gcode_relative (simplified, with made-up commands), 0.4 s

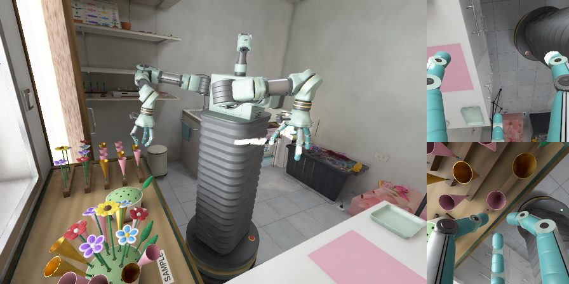R 461 -273 197, 17 -5 -98, -95 26 -18, 33, tips 0 -25 146, 21 12 147, -21 12 147. L 254 400 325, 0 0 -100, 0 -100 0, 142, tips 0 82 147, 71 -41 147, -71 -41 147. Base. Camera 1004 574 591, -75 -55 -36, -61 79 8

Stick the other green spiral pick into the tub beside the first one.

T1 G91 G1 X-21.7 Y-88.8 Z-18.4 A1.5 B5.0 C8.1 S32.8
T2 G91 G1 X0.0 Y-0.3 Z0.1
